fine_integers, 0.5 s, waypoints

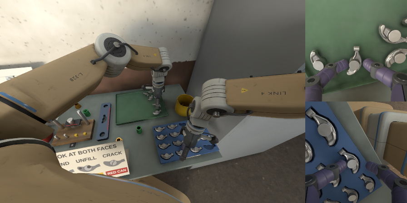R 295 -15 859, -25 2 -97, -97 -3 25, 30, tips 0 -24 146, 0 23 146. L 516 196 843, 0 0 -100, 92 38 0, 23, tips 0 19 146, 0 -20 146. Base. Head 25 47. Camera 97 34 1347, 62 28 -73, 42 -91 0
29464,-1474,85870,21231,-20699,-2938,3026,0,-2375,14592,0,2310,14630,51550,19578,84338,17442,26124,11,2257,0,1926,14590,0,-1991,14628,0,0,0,4308,8195

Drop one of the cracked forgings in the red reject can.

29387,-1475,85770,21220,-20666,-2973,3137,0,-2487,14676,0,2322,14625,51588,19496,84095,17439,26117,18,97,0,775,14229,0,-365,14115,7,-9,-3,4282,8193
